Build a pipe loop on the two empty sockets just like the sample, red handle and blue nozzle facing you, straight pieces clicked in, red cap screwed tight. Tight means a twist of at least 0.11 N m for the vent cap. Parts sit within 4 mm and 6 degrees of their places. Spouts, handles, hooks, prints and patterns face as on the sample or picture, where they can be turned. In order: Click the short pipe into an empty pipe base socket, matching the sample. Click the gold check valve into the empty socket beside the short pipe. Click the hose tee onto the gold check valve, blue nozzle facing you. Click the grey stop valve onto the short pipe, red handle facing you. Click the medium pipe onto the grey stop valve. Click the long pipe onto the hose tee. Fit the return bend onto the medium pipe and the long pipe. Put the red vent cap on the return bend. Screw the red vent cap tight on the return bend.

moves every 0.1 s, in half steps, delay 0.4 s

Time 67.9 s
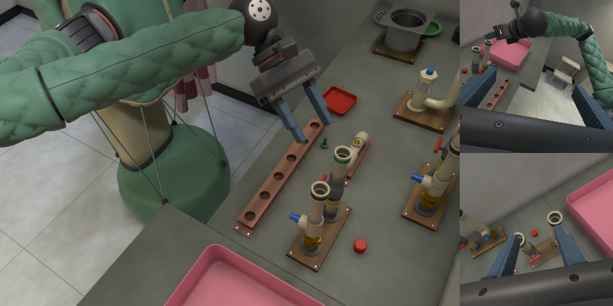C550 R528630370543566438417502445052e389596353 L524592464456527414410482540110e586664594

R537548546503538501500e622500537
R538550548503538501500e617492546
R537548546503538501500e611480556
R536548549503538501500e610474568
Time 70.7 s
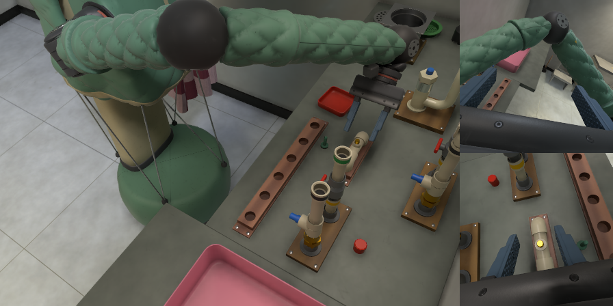C550 R562679410461572443417500556052e474592395 L524592465456527414410482540110e586663593

R489562488
R491554491
R494544496500500500460
R496526500
hold
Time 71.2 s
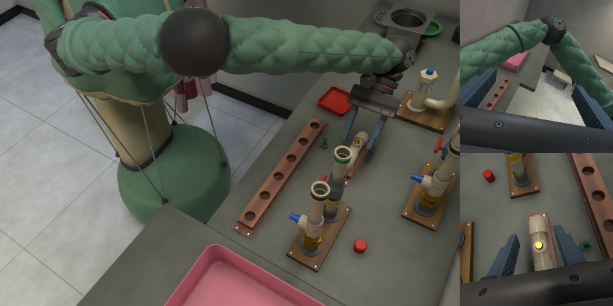C550 R561687408461572443417500556052e475595393 L524592465456527414410482540110e586663593

hold
hold
hold
hold
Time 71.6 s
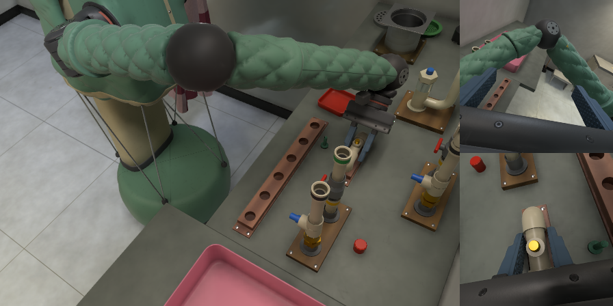C550 R560696407461572443417499556032e477601392 L524592465456526414410482540110e586663593

R497478499
R495452498
R487420496
R476404492
R458398483e460450491
R443404475
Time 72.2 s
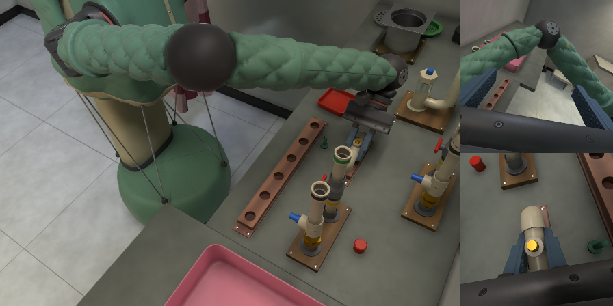C550 R560696407461572442417499556023e477600392 L524592465456527414410482540110e586663593

R431410470
R427418467
R429420462e434458480
R433418455e434436502
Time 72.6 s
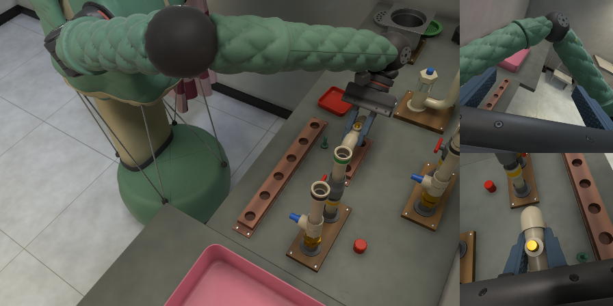C550 R556678405461572442417500556023e469590390 L524592465456526414410482540110e586663593

R441418445e435440504
R450420436
R461432423500502500500
R472436409
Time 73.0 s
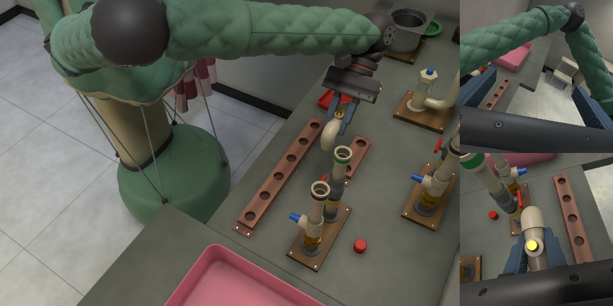C550 R542661398461572443417500556023e452578385 L524592465456527414410482540110e586663593

R487444403
R497448401
R504456402e497510490
R508468409
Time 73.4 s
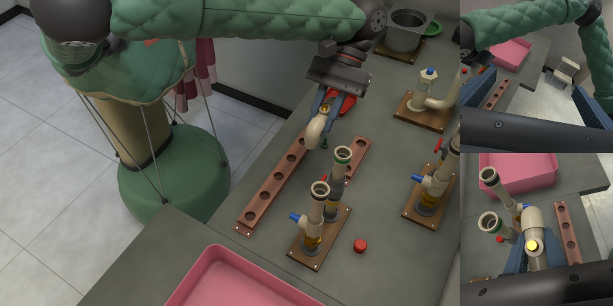C550 R531646385461572443417500556023e436568383 L524592465456526414410482540110e586663593

R508494436
R503518470
R500518491
R497506499
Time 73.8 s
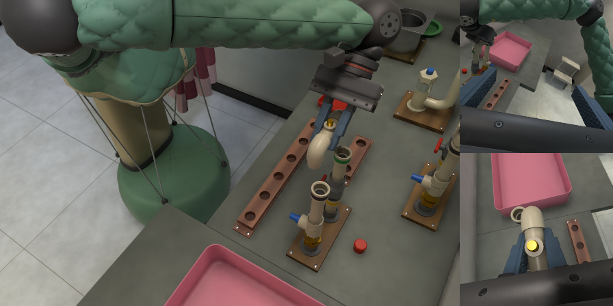C550 R530637368460572443418499557023e429568379 L524592465456527414410482540110e586663593

hold
hold
hold
hold
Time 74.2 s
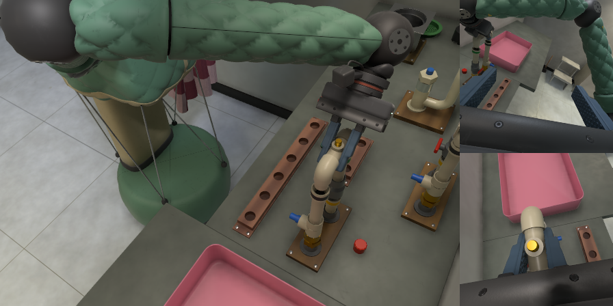C550 R532637356461572443417499556023e429570377 L524592465456527414410481540110e586663593

R498498501
hold
R498498501
hold
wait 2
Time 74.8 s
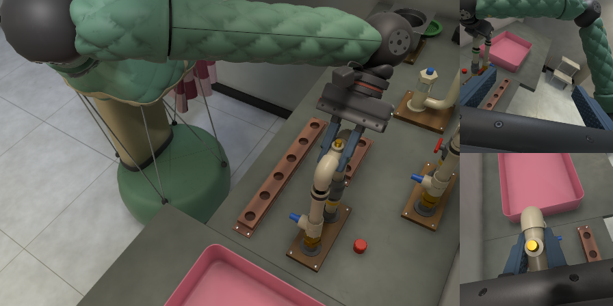C550 R532637356461572443417500556023e429570377 L524592465456527414410482540110e586663593

R496504502499500498500
R496512502
R497518499
R497518499
R497510499
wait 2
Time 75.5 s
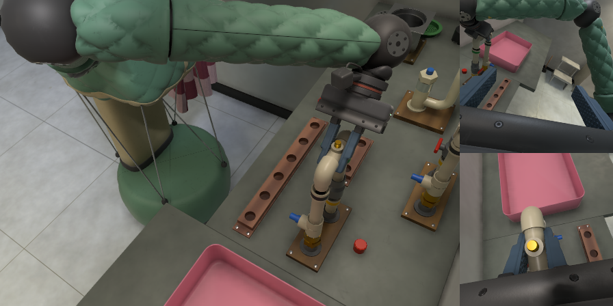C550 R532639357461572442417500556023e429571377 L524592465456527414410482540110e586663593

R497508499
R497518499
R497520499
R497514499
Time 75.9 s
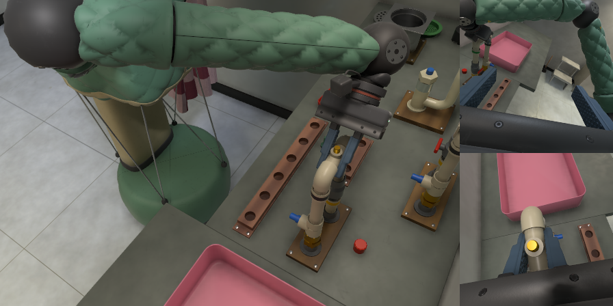C550 R532641356461572442417500556023e430572376 L524592465456527414410482540110e586663593

R496514497500500500500
hold
hold
R497508499
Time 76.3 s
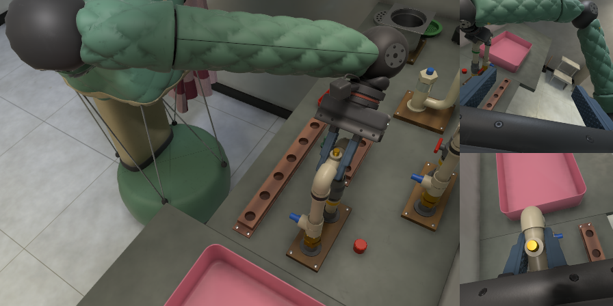C550 R532643356461572442417501556023e430573376 L524592465456527414410482540110e586663593

R496504500500500500529
R496502500
R496500502
hold
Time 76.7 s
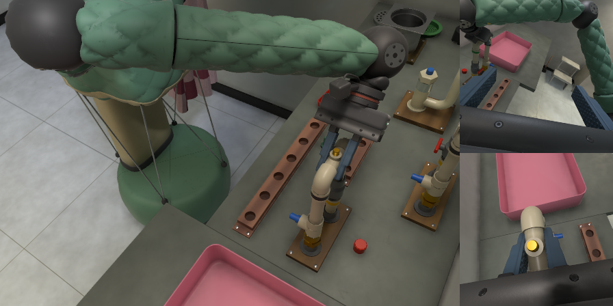C550 R532643356461572442418501557023e430573376 L524592465456526414410482540110e586663593

hold
hold
hold
hold
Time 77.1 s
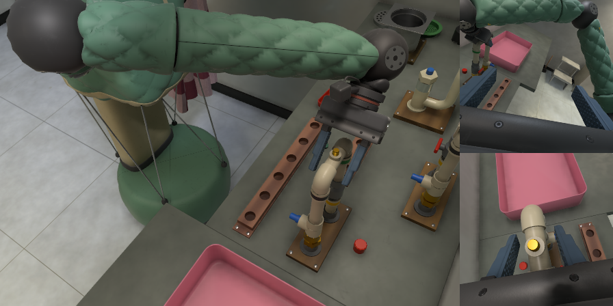C550 R532644356461572442418500557052e430573376 L524592464456527414410481540110e586663593

hold
hold
hold
hold
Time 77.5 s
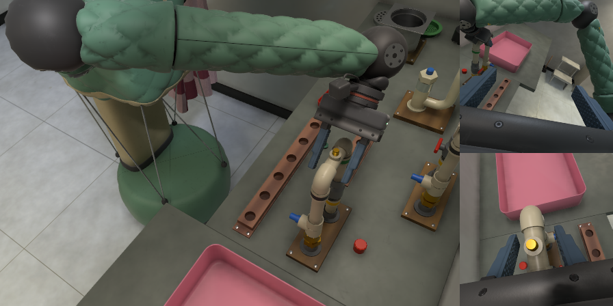C550 R532644357461572442417501557052e430573376 L524592465456527414410482540110e586663593

hold
R497496499
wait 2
R496498500
hold
R496494502500500500503
R499480503500498500500
R503462505
R505444509500494500500e511484517
R505434511500490500500
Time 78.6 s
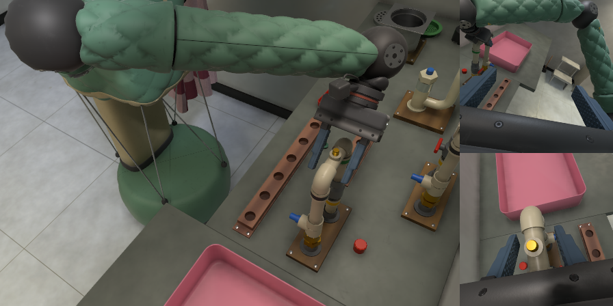C550 R532644357461572442418500557052e430573376 L524592465456527414410482540110e586663593

R506434508499480498500
R507442505499472498500
R506452504500472500500
R504464504500478500500
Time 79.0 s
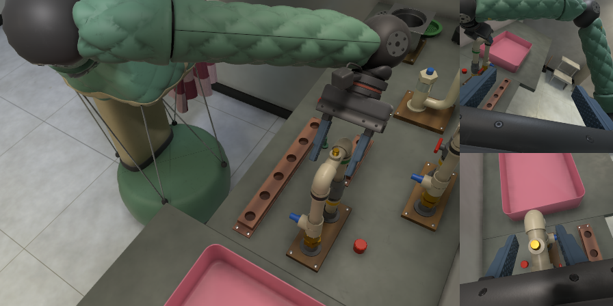C550 R533637358462572442416500555055e429570378 L524592465456527414410482540110e586663593

R502478504500486500500
hold
hold
R497498499
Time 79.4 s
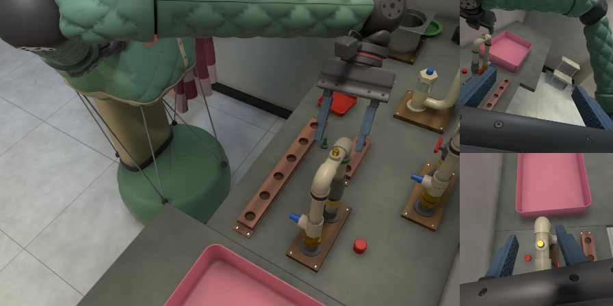C550 R534626359473572436408501540055e424566379 L524592465456526414410482540110e586663593

R496496497500498500500
R495496491500488500500
R495494485500474500500
R492494479500466500500
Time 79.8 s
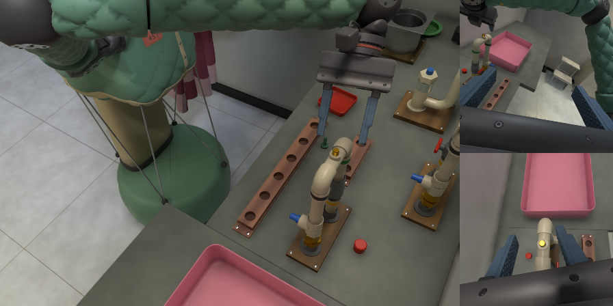C550 R535623359476572434406501534055e423565379 L524592465456527414410482540110e586663593

R491494478502462499500e461512477
R492494475502460499500
R493492477500458500500e457538459
R494494479500460500500e459558449
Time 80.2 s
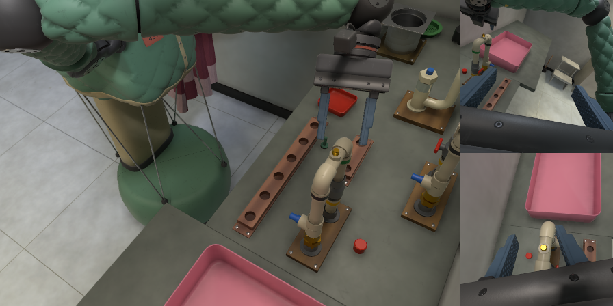C550 R535623357484572432403500523055e419565378 L524592465456526414410482540110e586663593

R495496476500460500500e459554454
R493494477500460500500
R493492481500460500500
R494494483502460499500
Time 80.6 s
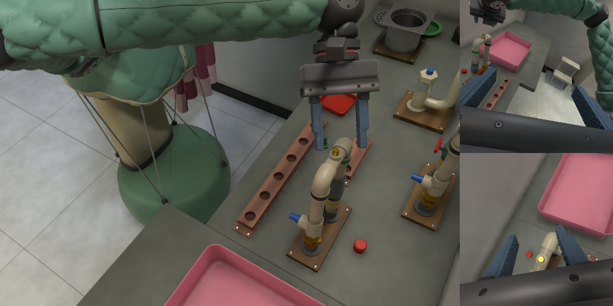C550 R534622353504572431400500494055e408568372 L524592465456526414410482540110e586663593

R497494481502460499500
R499498480501460502500
R500500482500460500500e470534480
R501502484500460500500e470536480
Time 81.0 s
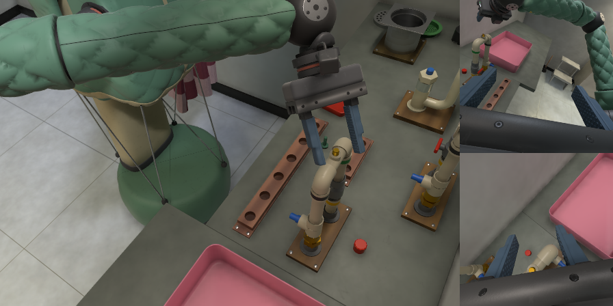C550 R533621348523572435406500466055e396577364 L523592465456527414410482540110e586663593

R502500486500460500500e474538480
R504502487500460500500e481538480
R507504487502460499500e484538481
R508504489500460500500e489536483
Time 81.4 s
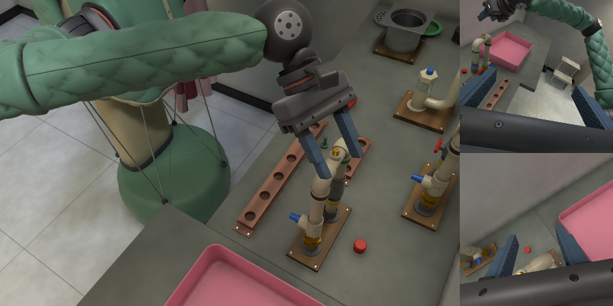C550 R533621344541573445420500441055e386584359 L524592464456527414410482540110e586663593

R509506491500458500500e494538483
R509506491500460500500e499536485
R511506490500460500500e504536485
R513510494500458500500e511536486
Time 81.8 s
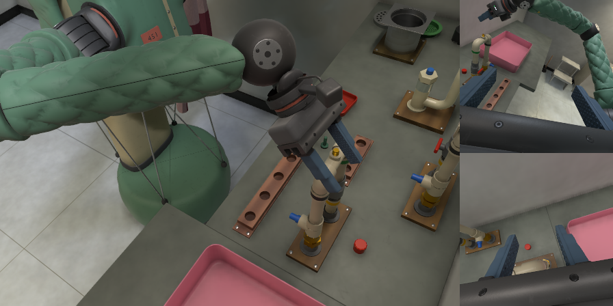C550 R534622340554573459440500420055e379592355 L523592464456527414410482540110e586663593

R514512493500460500500e515534486
R514514493500460500500e522534487
R514512493500460500500
R513514491500460500500
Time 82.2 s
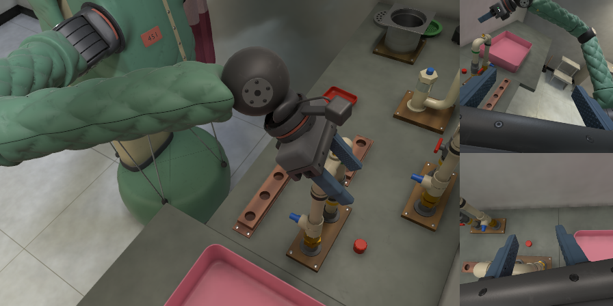C550 R536625338564573476466500406055e375599352 L523592464456527414410482540110e586663593

R514512493500460500500
R513512494500460500500
R511512495500460500500
R511514495500460500500
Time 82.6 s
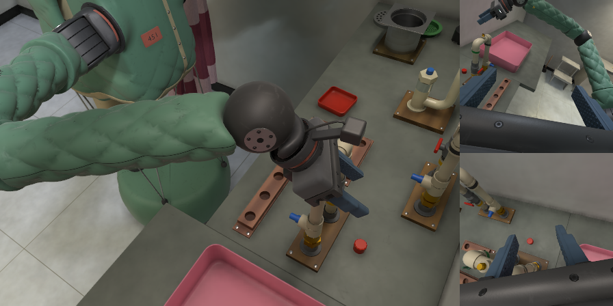C550 R539628336567574496494500400055e377606350 L523592464456527414410482540110e586663593

R512516496500458500500
R510518497498460501500e558520495
R510520497498460501500
R509518500500460500500
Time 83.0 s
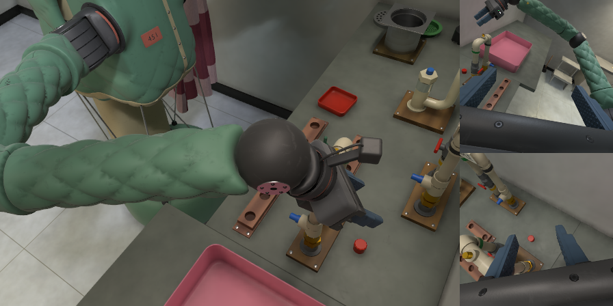C550 R542631334566574513519500402055e382612347 L523592464456527414410482540110e586663593

R508522503500460500500
R512534505500462500500
R514552511500460500500
R517574521500460500500e571538502
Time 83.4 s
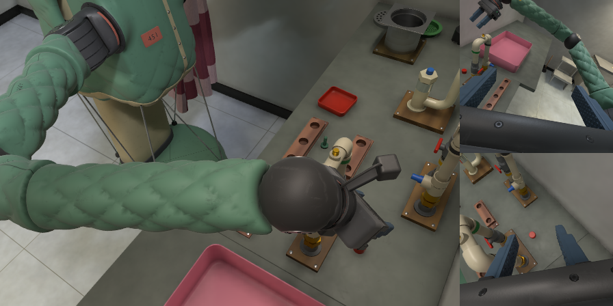C550 R544636332559574531546500411055e390617346 L523592464456527414410482540110e586663593

R518590531500462500500e569542503
R518600540500462500500e565548505
R515606544500460500500e568556506
R514596542498462501500e572550509
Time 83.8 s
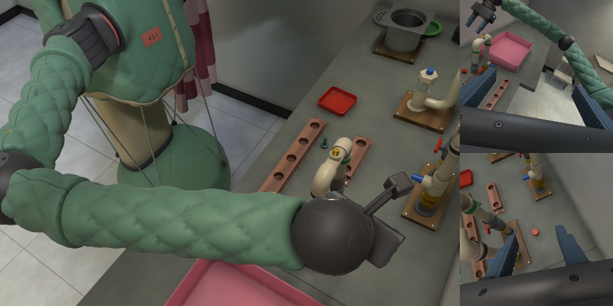C550 R547645333546574549573500431055e401622346 L523592464456527414410482540110e586663593

R513592538498466501500e566546511
R511578535500472500500e562542511
R506564526500478500500e555536511
R504552521
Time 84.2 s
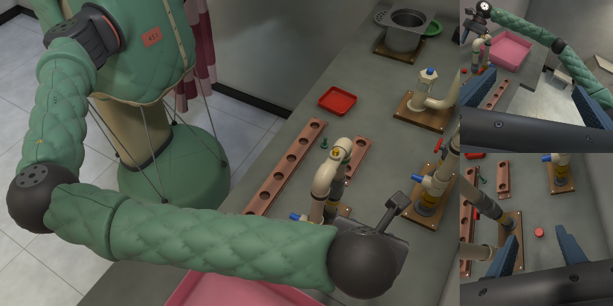C550 R551667341531574560589500454055e411631346 L523592464456527414410482540110e586663593

R502542517
R500520509500500500500
R500504504
hold
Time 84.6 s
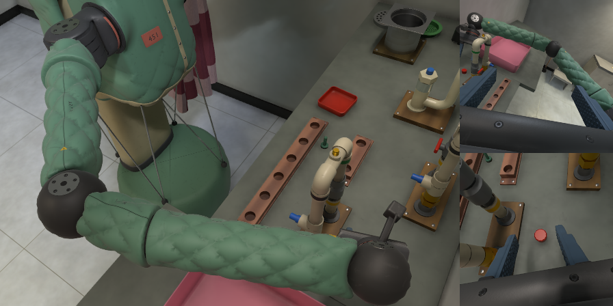C550 R553683347519574564596500472055e420638347 L523592464456527414410482540110e586663593

hold
hold
hold
R499496503
R500496504
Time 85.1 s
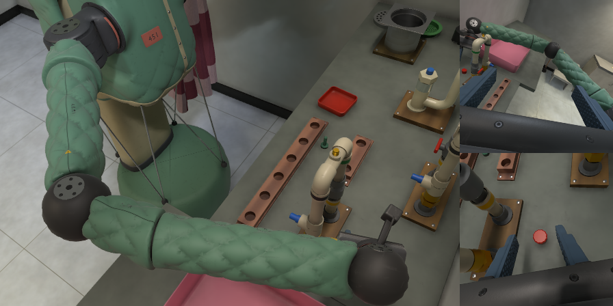C550 R553688348519574565596500472055e421641347 L523592464456527414410482540110e586663593

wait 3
R503512510
R506528517
R507544519
R505548515
R503544510
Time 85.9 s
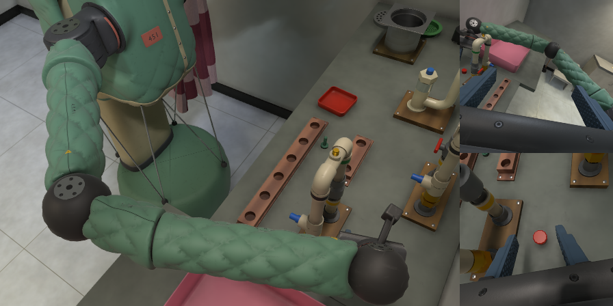C550 R554688348519574565596500472055e421641347 L523592464456527414410482540110e586663593

R501534506499500498460
R500516504
R497504504
hold
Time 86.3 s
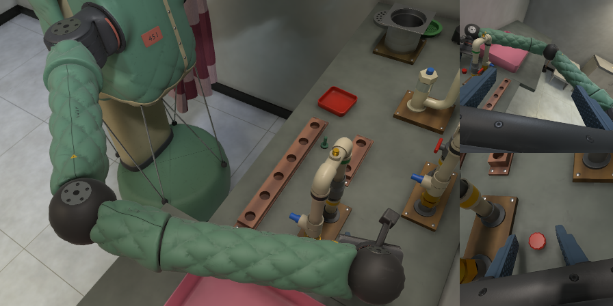C550 R555697351518574565596500472055e422645347 L524592464456527414410482540110e586663593

R498498501
hold
hold
hold
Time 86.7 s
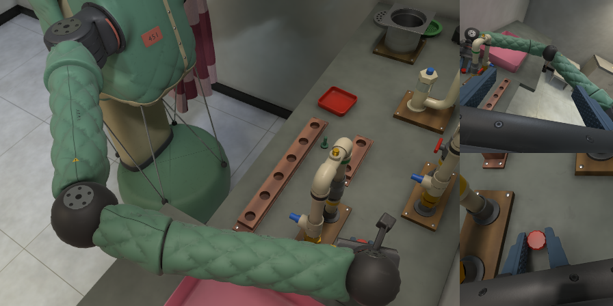C550 R555701352519574564596499472026e422647347 L523592464456527414410482540110e586663593

hold
R499476503e521492505
R499452503e521480505
R499420503498500501500e519472506
R497402504e517470507
R497388504e520462508
R496388504e518460509
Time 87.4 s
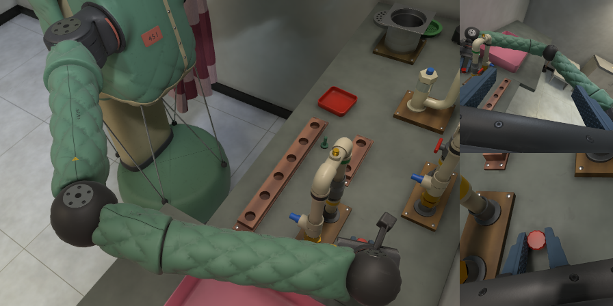C550 R555699352519574565596500472025e422647347 L524592464456527414410481540110e586663594

R495384507e516458510
R493386508e521460510
R489388510e514462511
R488388513e517460512
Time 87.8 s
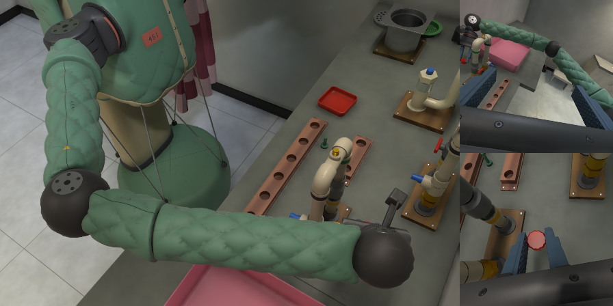C550 R555679352519575564596500472025e421638348 L523592464456527414410482540110e586663593

R487388513e517460512
R485386514497498499500e513460513
R481390516e509460513
R477390521497500499500
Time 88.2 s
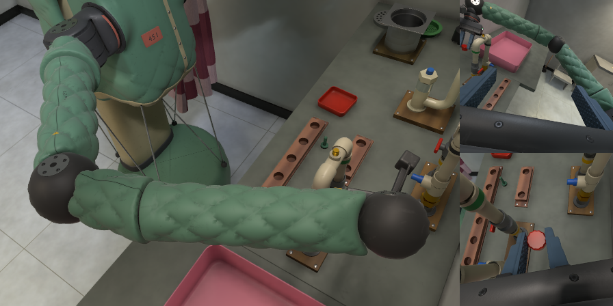C550 R553656353519575564596500472025e420628349 L523592464456527414410482540110e586663593

R469396527497500499500
R460402536496500500500
R446420545e470470502
R440444550497500499500
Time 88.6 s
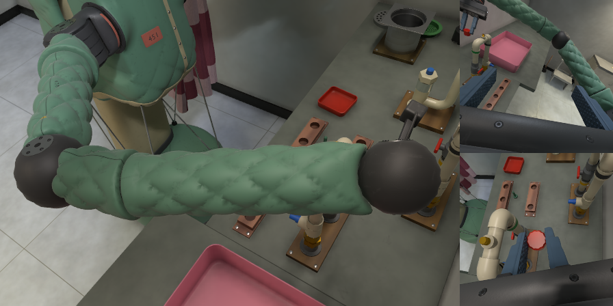C550 R550634356519575563596499473025e419619350 L523592464456527414410482540110e586663593

R455482536
R476512519
R495520507
hold
